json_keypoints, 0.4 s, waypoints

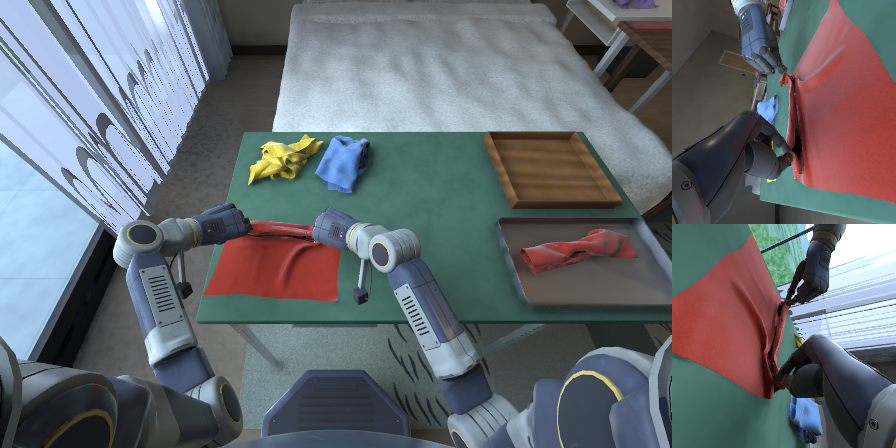R 455 13 841, 58 0 -82, 23 96 17, 0, tips 8 51 120, 18 46 123, 6 44 73, -10 40 65, -21 39 59. L 466 228 843, 58 0 -82, -25 95 -18, 0, tips 15 -41 123, 16 -55 124, 6 -45 63, -10 -43 56, -22 -42 51. Base. Head 0 57. Camera 71 0 1452, 56 0 -83, 0 -100 0
{"right": {"points": [385.8, 12.6, 939.3, 452.8, 3.2, 839.7, 457.5, 22.3, 843.0], "thumb": [8.1, 51.0, 120.4], "index": [17.9, 46.4, 123.1], "middle": [6.2, 43.6, 72.9], "ring": [-9.7, 39.8, 65.4], "little": [-21.2, 38.7, 58.7]}, "left": {"points": [396.9, 228.6, 940.7, 463.5, 237.8, 840.8, 468.4, 218.7, 844.3], "thumb": [15.0, -41.0, 122.7], "index": [16.4, -54.5, 123.6], "middle": [6.5, -45.2, 63.1], "ring": [-10.0, -42.6, 56.1], "little": [-22.0, -41.9, 51.1]}, "base": [0.0, 0.0, 0.000], "head": [-0.001, 0.999]}

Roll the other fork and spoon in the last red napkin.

{"right": {"points": [388.1, 11.1, 940.9, 454.0, 1.4, 840.6, 458.8, 20.6, 843.9], "thumb": [14.8, 47.0, 124.0], "index": [16.5, 47.2, 124.1], "middle": [6.2, 43.8, 74.1], "ring": [-9.8, 39.7, 66.0], "little": [-21.0, 38.7, 59.1]}, "left": {"points": [397.6, 228.7, 941.5, 464.2, 237.9, 841.6, 469.1, 218.8, 845.1], "thumb": [16.7, -55.3, 116.9], "index": [18.5, -41.5, 117.5], "middle": [6.4, -45.2, 63.4], "ring": [-10.1, -42.8, 55.9], "little": [-21.6, -41.9, 51.0]}, "base": [-0.3, -0.6, 0.000]}
